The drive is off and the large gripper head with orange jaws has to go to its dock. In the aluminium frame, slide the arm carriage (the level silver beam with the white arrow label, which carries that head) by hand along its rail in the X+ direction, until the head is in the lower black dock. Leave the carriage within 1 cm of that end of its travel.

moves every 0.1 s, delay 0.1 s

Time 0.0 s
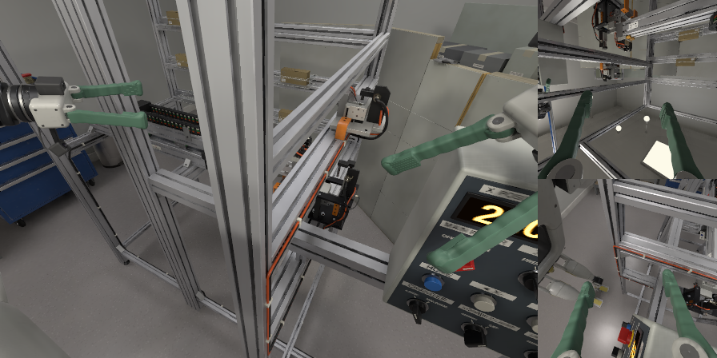C538 R542552302432573508499487599124e640520241 L435548374589515542460486590124e351581283

hold
L505504502501501502500
L513509506503502506500
L522515512505503511500
L529522517506503515500
L532525520507504517500
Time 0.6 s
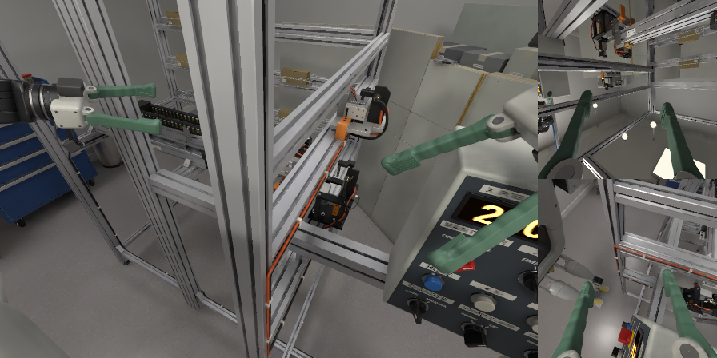C538 R542552302432573508498487599124e640520241 L444554379588525540467475591124e349572289

L532527522508504517500
L529527523508504517500
L526527524508504516500
L524527525508504516500
L522528526507503516500
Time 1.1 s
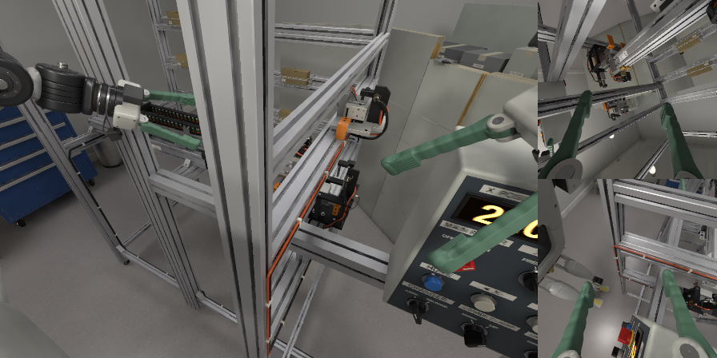C538 R542552302432573508498487599124e640520241 L459569392580547537486455588124e351542302

L521527527507503516500
L519528529508504516500e535446532
L518530530508504517500e541458534
L517532531508504517500e545465533
L516531532508504517500e547474532
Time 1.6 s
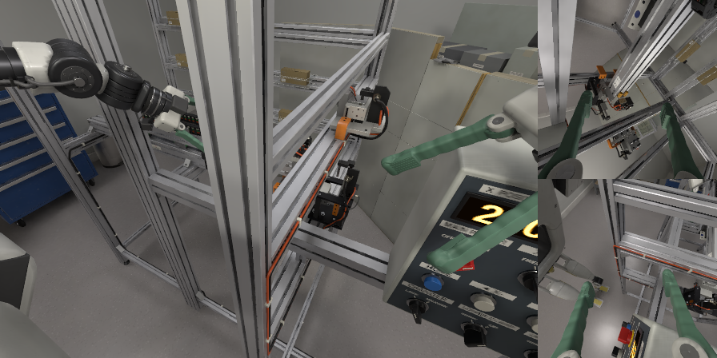C538 R542552302432573508498487599124e640520241 L468584407566565539509442581124e370514320

L514532532508504517500e549483531
L513529530508504516500e549485527
L511528526507504514500e545491523
L510523520506503512500e536498518
L507518514505502509500e526500512
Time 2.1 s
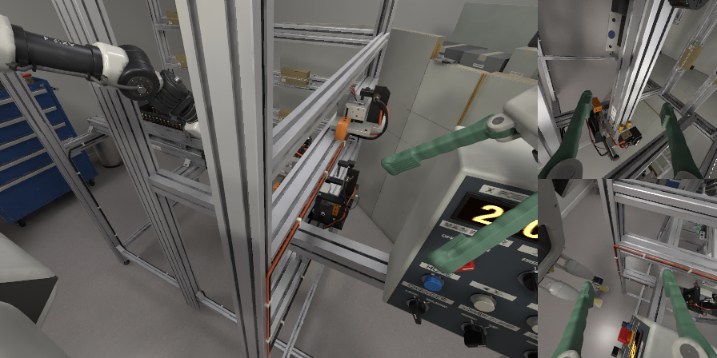C538 R542552302432573508499487599124e639520241 L475600422550576542532439572124e394508334

L505512509503501506500
hold
hold
hold
L500500500
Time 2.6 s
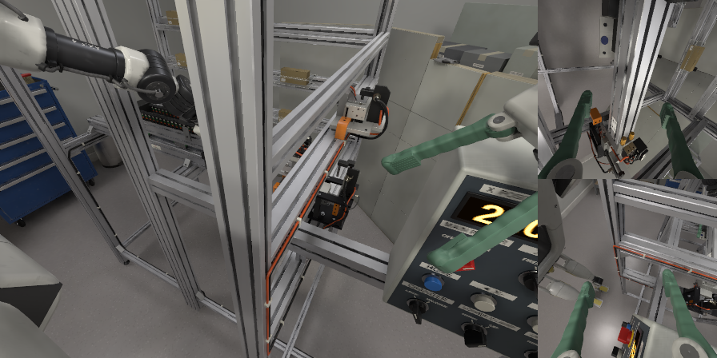C538 R542552302432573508498487599124e640519241 L476603424546577544536439571124e399507336

L503504503
L509514508
L516524514
L521531519
L522534521501500500500
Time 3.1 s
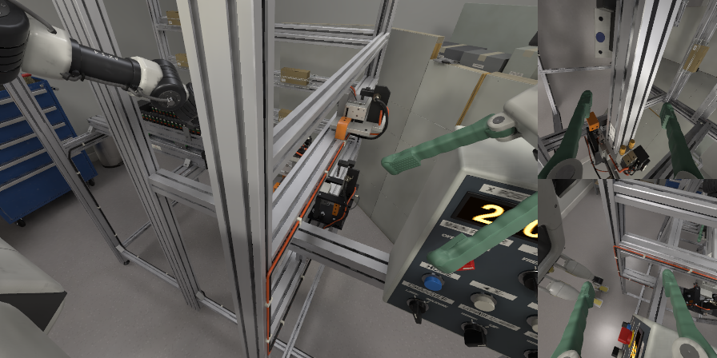C538 R542552302432573508499487599124e639519241 L482611430546578544536439571124e408513341

L520533519
L516527515501500500460
L512517510501500499460
L507510505500500499460
L503505502500500500460
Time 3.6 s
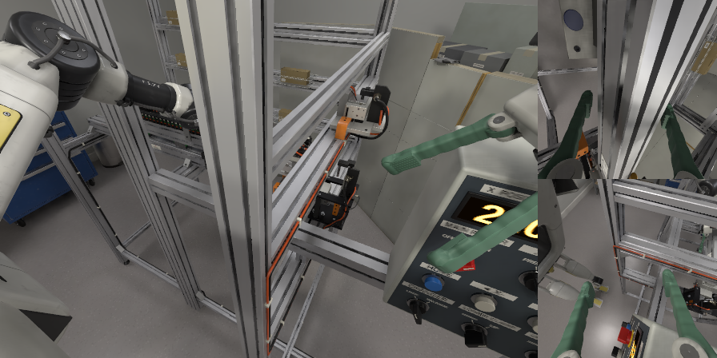C538 R542552302432573508499487599124e639519241 L489624437546577544536439570113e419524346

L500501501501500500460
L499500500501499500460
L499500499500499500460
L500500500500500500490
L500500500500500500490
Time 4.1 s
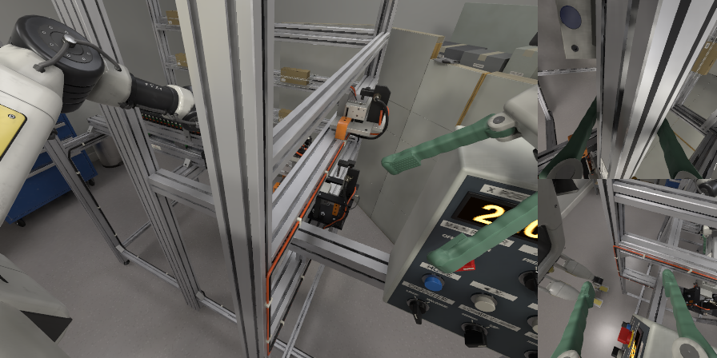C538 R542552302432573508498487599124e640520241 L489624437546577544536438570076e420524346

L500500500500500500490
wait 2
L510500495
L520500490
L530500484e509499501
L539500479e510502502
